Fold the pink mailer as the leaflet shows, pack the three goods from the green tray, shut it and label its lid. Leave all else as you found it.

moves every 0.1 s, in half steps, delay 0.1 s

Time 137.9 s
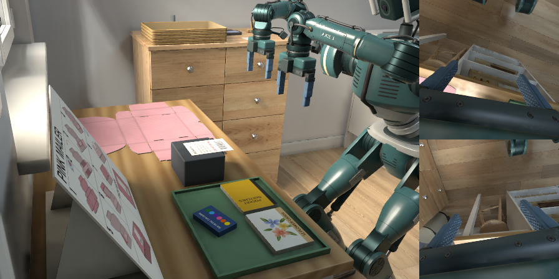C524 R548595614500600500545499411110e588543678 L563591532500600500546500411110e612548476

hold
B502498499
B508494498
B517488497
B525483495
B532477493
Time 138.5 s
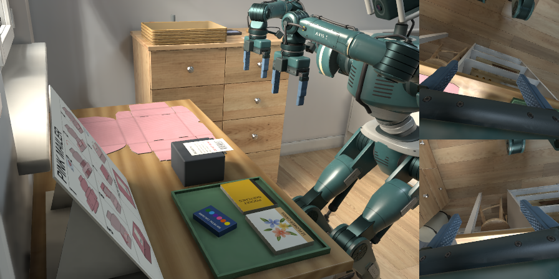C524 R541595617500600500545500410110e582543680 L555591533500600500545500411110e604548477

B539472491
B545468490
B548466489
B550464489
B551463488
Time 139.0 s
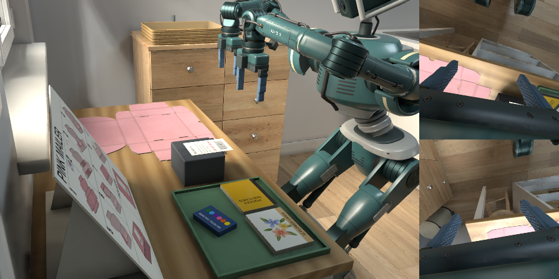C524 R514595625500600500541500409110e557543687 L525591542500600500542500409110e572548484

B551463488
B550464489
B547466490
B542470491
B537474492
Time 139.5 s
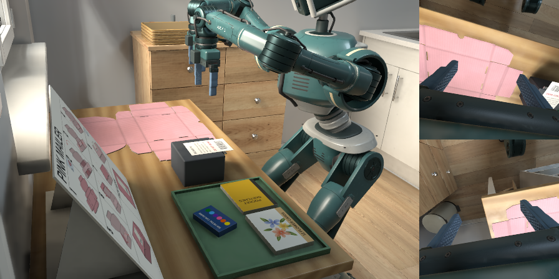C524 R485595636500600499537499407110e530543696 L493591553500600500538500408110e537548493

B530479493
B523484494
B514490496
B506495499
hold
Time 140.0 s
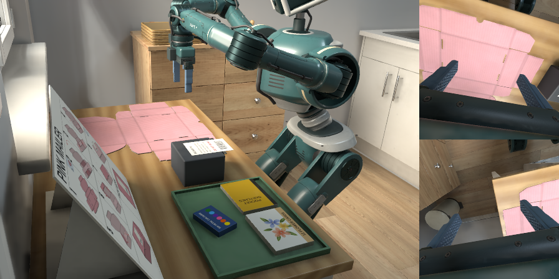C524 R473595641500600499536499407110e520543701 L480591557500600500537500407110e523548497

hold
hold
hold
hold
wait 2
R500502503497502500500
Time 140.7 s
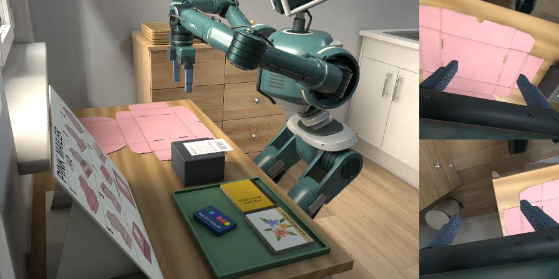C524 R473595641500600500536500407110e520543700 L480591557500600500537500407110e523548497

R501504507497506500500
R500508510494508499500e509516511
R500510510493508498500e510518512
R500512510493510498500e510522512
R499514508492512499500
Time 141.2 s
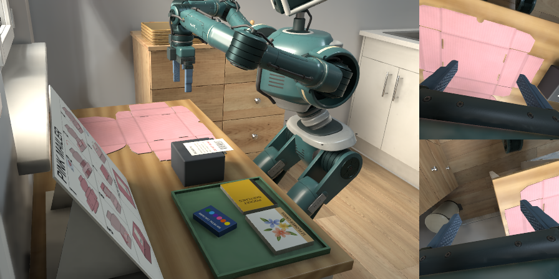C524 R473597643501600494529494405110e522548703 L480591557500600500537500407110e523548497

R499516506490512498500
R501520502489510496500e504540515
R500522497488510495500e500544513
R501524492486508496500e496554511
R500524484488508495500e491552508
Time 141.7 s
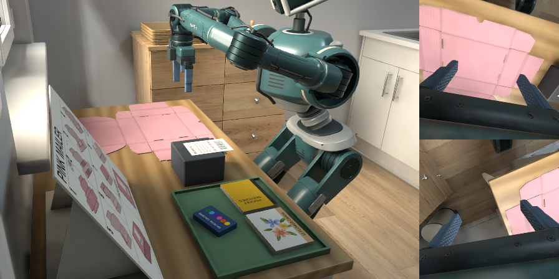C524 R473602643503599483520483404110e522559707 L480591557500600500537500407110e523547497

R499524477489506496500e483550501
R500524472491502495500e477548498
R499522464491498495500e469544494
R498520460491498495500
R499518454493496495500e462538485
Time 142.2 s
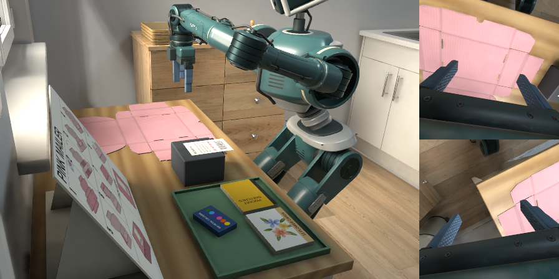C524 R473608635508596474518473405110e516571706 L480591557500600500537500407110e523548497

R499514452497494497500e457530479 Le500496500
R498510450499492498500e454518476 Le501498502
R498506450501490502500e453510474
R499504452504490502500e450502471
R501502457507492502500e456494472
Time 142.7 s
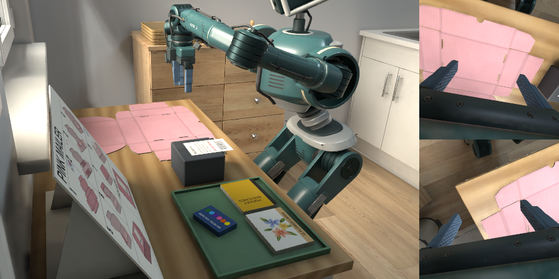C524 R473610622511596476525474407110e504576699 L480591557500600500537500407110e523547497

R501500463508492504500e461490475
R500498469508492504500e464486473
R498498473509492505500e468482474 Le500498500
R498498478509494505500e475480476
R496496483508494506500e478480477
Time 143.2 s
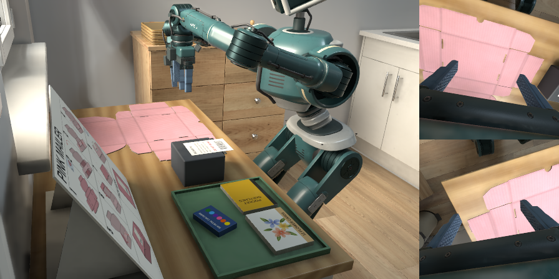C524 R473610614508598485532483407110e495572692 L480591557500600500537500407110e523547497

R497494487508496506500e483480483
R497496490508498506500e485480482
R499498493507498505500e489486486
R499498496505498503500
hold
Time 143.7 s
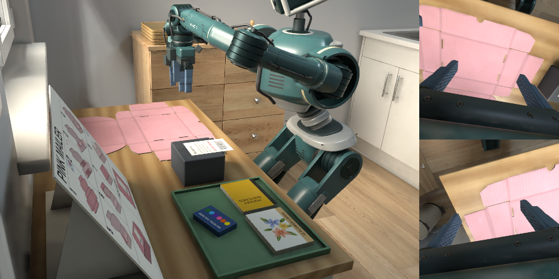C524 R472609611503600491535491407110e491568688 L480591557500600500537500407110e523547497

R499500498
hold
hold
R500502500500500500460 L527526470503500500460
R500506500500500500460 L552550441505500503460
R500508497500500500460 L565562425508500504460
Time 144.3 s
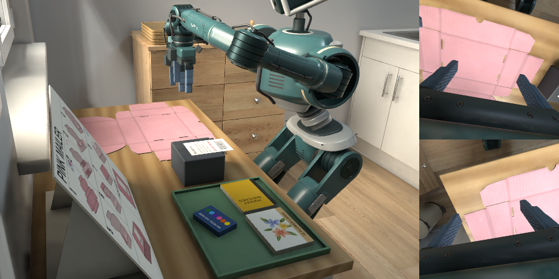C524 R472610611503600492535491407100e491568688 L483594553500600501536501407104e527550488

R502508499500500500460e500494497 L566562429507502502460
R501510502500500500463 L563564432506502501460
R500516500 L559568436506500501500
R499546498 L543580454506500501500
R500572497 L523588478
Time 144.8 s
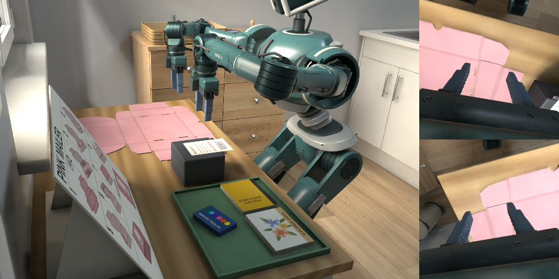C524 R472613611503600491535491407055e491569688 L500611536497600508536508407059e543562467

R502574499 L509580492
R502556499 L502560499
R500540500501500502500 L498540501
R500528500 L498526501
R500514500 L500512500
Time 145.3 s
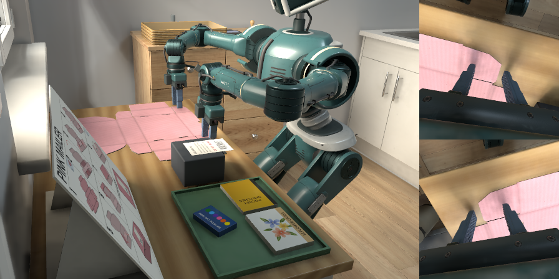C524 R473628611503600492535492407050e491573688 L502628534497600508535509407050e543570466

L500512500
hold
hold
R505506491 L498506507
R510500484 L497502513
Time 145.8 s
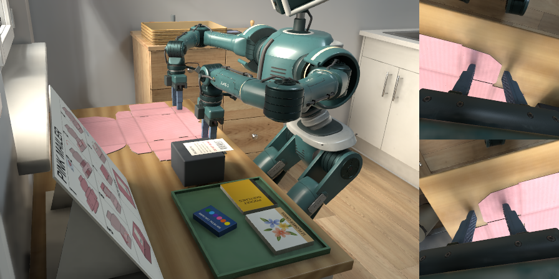C524 R473628611502600493536493407050e491573687 L502628534497600507535508407050e542570466

R512498480 L496500517
R508498485 L496498514
R504490492 L496492511
R504480492496500498500 L496482511504500502500e500486500
R504468489488500495500 L495468512512500505500
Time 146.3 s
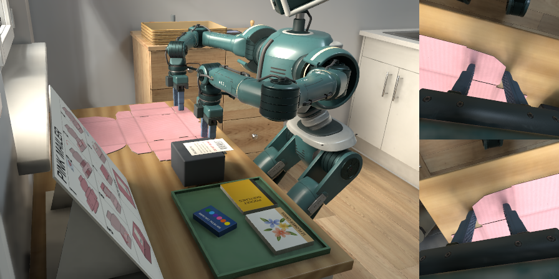C524 R474627608502600493535493407051e489572686 L501627536498600507536507407052e541568468

R506460485478500492500 L494458515522500508500
R509452477470500489500 L491450523531500513500
R512446467463500487500 L488446533537502513500
R515448456460498486500 L485448544538502515500
R518456449460498486500 L481456552541500515500
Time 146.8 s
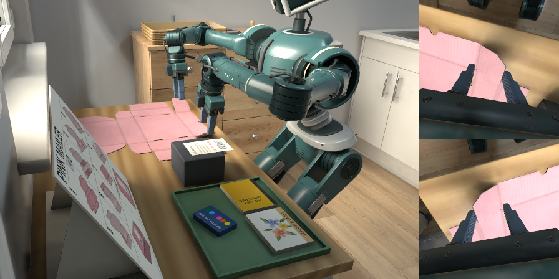C524 R476615604510596473533471410051e494571691 L500615540490596527534529411052e548568463

R520468442459500485500e510502509 L477468560541500515500
R521480438462500485500e504504505 L476482562540500514500
R520496442466500487500e501508502 L477498560536502512500
R516510448470500489500 L481512552530500511500
R512526459481500493500 L485530541518500506500
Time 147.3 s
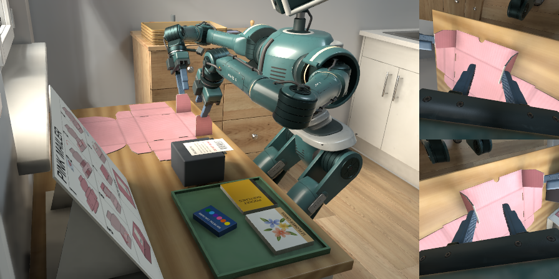C524 R481607590521581445528441424050e495573692 L494607554479580556528559425050e548575462

R510532468 L487532531
R507540481501500502500 L491540520500500500500
R505550488507500502500 L495548512493500498500e485510510
R502548493511500504500 L497548505489500496500e483502511
R500544500512500505500 L498542501489500496500
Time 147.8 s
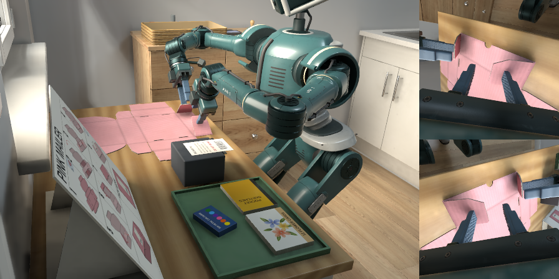C524 R483618584522579443528439426049e491575688 L492618560479579557528561426050e544579466

R498532501509500505500 L500534497490500498500
R500522503 L502522499493500498500
R498514501503500500500 L500516497
hold
hold
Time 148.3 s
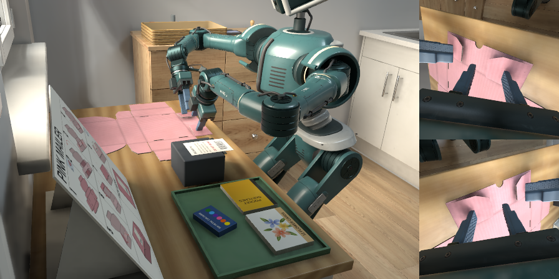C524 R483623584519583447530444423048e490576687 L492622560479582553529557423049e542579467

R491466518513500503500 L505468481486500493500
R480424532526500507500 L505428459474500488500
R461408538534500513500 L495410444466500487500
R442428540537500513500 L484428430463500487500
R414464540533500512500e476464465 L461464415466500487500
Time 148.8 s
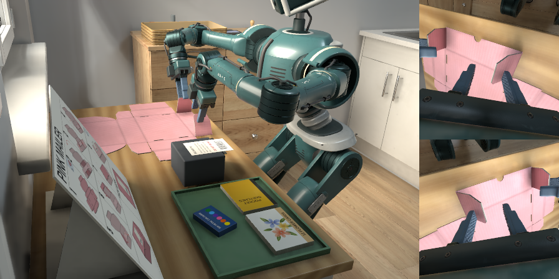C524 R477609590513592464533462414050e486568682 L492609551486592536533539414050e540566469

R397498536526500510500e478478467 L445498408473500489500e495474509
R391520525522500508500 L433520410478500492500
R392530514519500507500 L426530421482500494500
R392542499515500506500 L417542431486500496500
R393550487509500505500 L410550442490500498500
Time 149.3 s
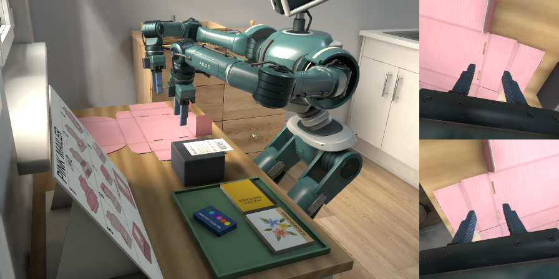C524 R450611597506599485535484408050e479567671 L475611529495599515535516408050e535565473

R397554482507500505500 L411554449492500496500e458518543
R401552481507500505500 L412554453492500499500
R423546483505500503500 L431548464493500501500
R449540488504500502500 L454540476496500501500
R474530493 L475530489
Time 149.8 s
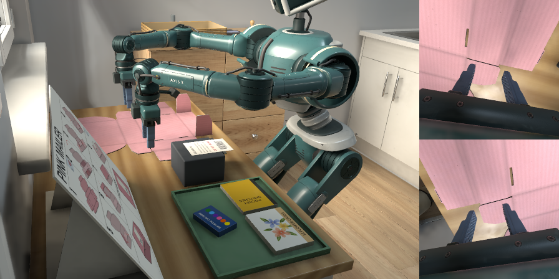C524 R427625592504600492535491407050e473571654 L455625516498600509535509407050e526570484

R490524498500500503500 L490524498
L500514500
R500504500e500492500 L500506500
Re499492498
hold
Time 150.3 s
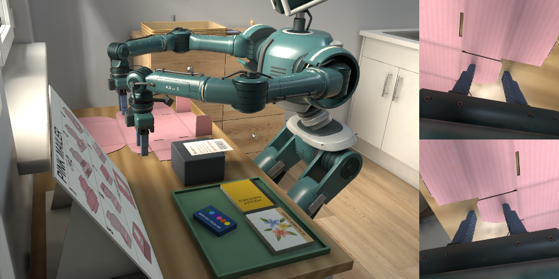C524 R425628592503600492535491407050e473571654 L453628516497600508535509407050e525572484

hold
R502502493 L497504505
R505500488 L496502511
R506500485 L494500515
R503498487 L494500515
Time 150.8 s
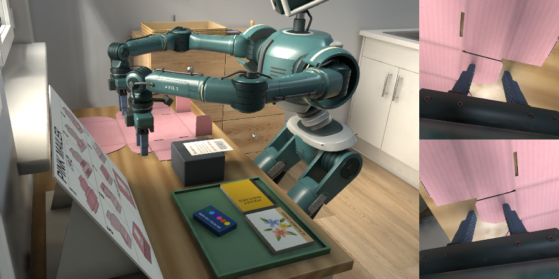C524 R426628590503600492535492407050e472571653 L453628516497600508536508407051e524572486

R502492490 L496492511
R502482490497500500500 L498482510
R505468488489500496500 L497468513511502504500
R506456485479500494500 L496458517522502508500e512488483
R509450477471498490500 L492450525530500511500
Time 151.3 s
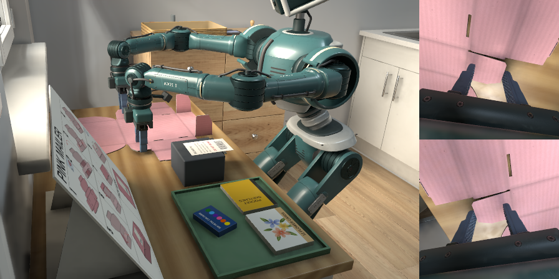C524 R426624589504599489534488407051e473570654 L452624518496599511535512407051e525570484

R510446468464498488500 L488446533536500515500
R514450457462498485500 L486448543538502515500
R518454449460500486500 L482454554540502514500
R520468442460500486500 L480468561540502514500
R521480441463500487500 L479482562539500512500
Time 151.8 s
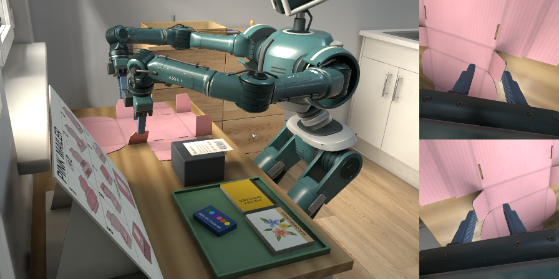C524 R429610580515590460532457415050e473571657 L449609526485590540532543415050e528571481

R520496442466498487500 L479498559536500512500
R516510448471500490500 L481512552529500510500
R512526459482500494500 L485528541518500506500e494528508
R510532468 L488532533e495518509
R509540480501500502500e498508491 L492540522500500500500e490512513
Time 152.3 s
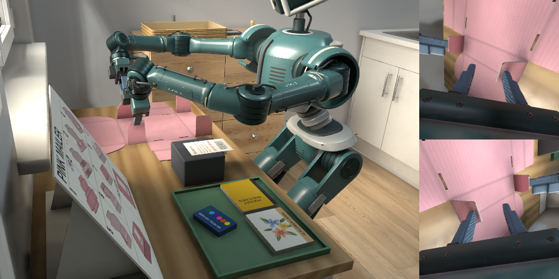C524 R434611568522577440527436428050e473578655 L444611539478577560527564428050e527578482

R505550488507500502500 L495550512493500498500e493516514
R501550494510500502500 L497550505489500496500e493512514
R499546498513500503500 L500544500488500495500e495506512
R498532501511500504500 L502532499491500495500
R500520503 L502522499493500498500
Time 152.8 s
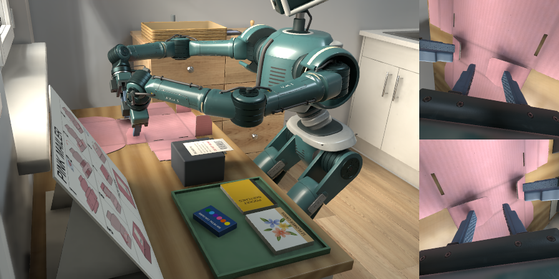C524 R435622565521582446529442423049e472579652 L443622542480582554529558424050e525581486

R500514503504500502500
hold
R500512503502500499500
hold
R499504506504500499487 L502506496497500497487
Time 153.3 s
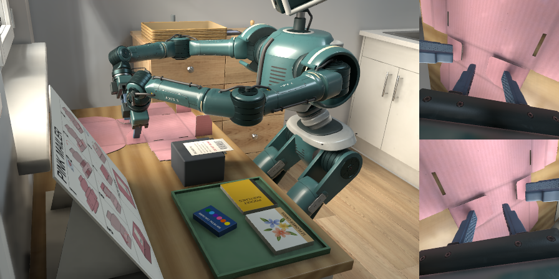C524 R435623565519583447530444423049e472579652 L443622542480583552529556422049e525580486

R497464521515500503500 L510466481486500493500
R497418537525500508500 L523424465475500489500
R503406560531500513500 L541406453467500488500
R508432582537500513500 L558432441463500487500
R512474602533500512500 L573472432466500487500e534454459
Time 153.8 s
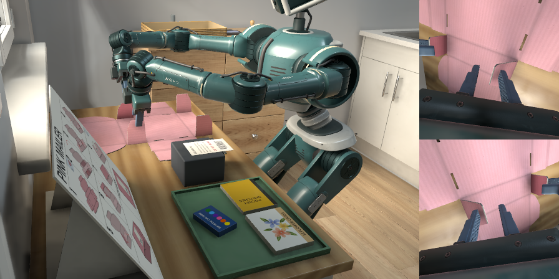C524 R435608578512594468533466412036e473567656 L451607532487594532533535412036e526567483

R517504611528500508500 L585504424473500489500e554472440
R522530614524500506500e531496575 L591528425478500489500
R524544607521500506500 L587544433481500490500
R526560598518500506500 L585562443482500491500
R526574585517500504500 L578574453484500493500
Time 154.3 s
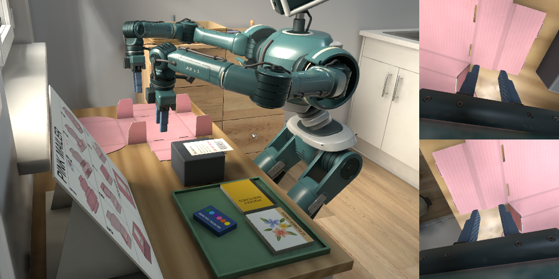C524 R439613604504599486535486407036e481567675 L472613515495599514535515407036e541565468

R522570565513500503500 L560570466488500495500
R516556544510500502500 L541556477492500496500
R508540522 L521540488
R504530507 L507528496
L500516500499500498500
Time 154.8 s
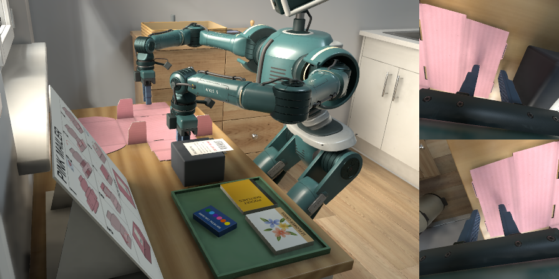C524 R443628617502600495535494406036e486572682 L484628509498600506535506407036e547570463

R500506500
hold
hold
R501504494 L497506505
R504502489 L494504508
R506502485 L492504512
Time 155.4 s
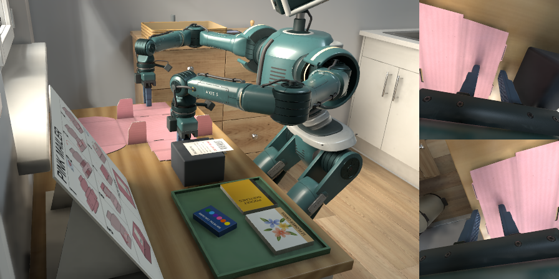C524 R444628616502600495535495406035e486572681 L483628509498600505535505407036e546570464

R506500485 L493502514
R504492489496500498500 L496494511504502502500
R504482489492500496500 L496484508508502504500
R503470487485500494500 L496470511515500506500
R504462486478500492500 L494462515522500508500e523492486
